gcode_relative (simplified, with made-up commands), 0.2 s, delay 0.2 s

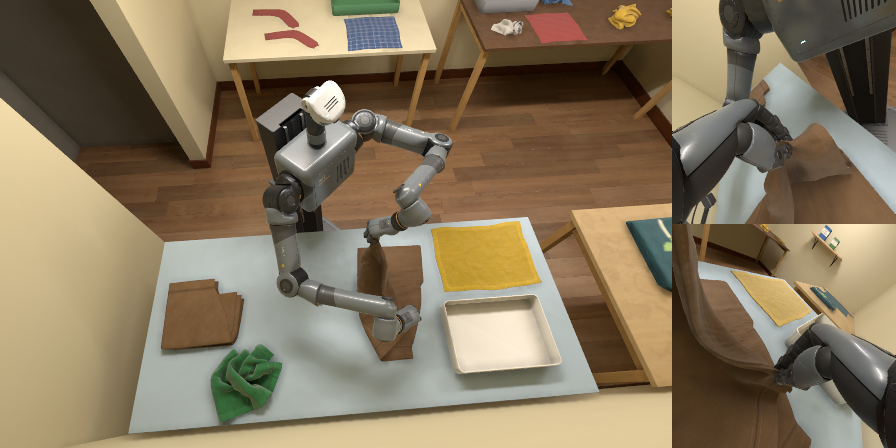R 634 -177 95, 3 12 -99, 40 91 12, 0, tips 15 39 125, 24 52 125, 6 51 126, -13 48 121. L 381 -59 273, 0 -1 -100, 75 66 -1, 0, tips 18 -44 121, 25 -59 125, 6 -57 124, -13 -52 121. Base. Camera 606 -540 1329, -31 35 -88, 76 65 0

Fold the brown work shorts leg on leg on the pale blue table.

T1 G91 G1 X0.2 Y-0.9 Z0.7 A-0.1 B0.3 C-0.1 S0.0
